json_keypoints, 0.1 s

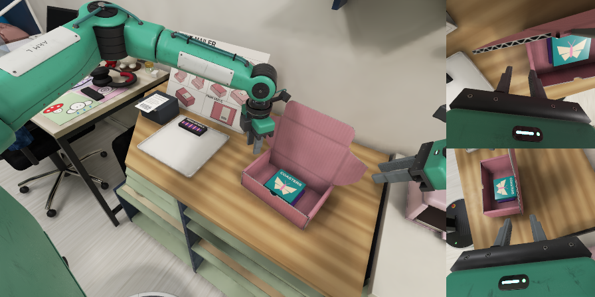R 691 -244 182, 2 63 -78, 100 -5 -2, 36. L 644 70 104, 1 -1 -100, -48 -88 0, 33. Base. Camera 201 -178 575, 55 46 -70, 65 -76 1
{"right": {"points": [688.6, -319.7, 275.0, 663.0, -242.5, 182.4, 719.1, -245.4, 181.5]}, "left": {"points": [643.0, 70.8, 224.5, 630.9, 46.8, 104.6, 656.3, 93.2, 104.4]}, "base": [0.0, 0.0, 0.000]}

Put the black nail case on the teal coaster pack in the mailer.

{"right": {"points": [688.4, -319.8, 275.2, 662.8, -242.8, 182.5, 718.9, -245.6, 181.6]}, "left": {"points": [647.5, 127.0, 221.3, 637.7, 115.5, 101.3, 656.6, 138.4, 101.2]}, "base": [-0.1, 0.1, 0.000]}
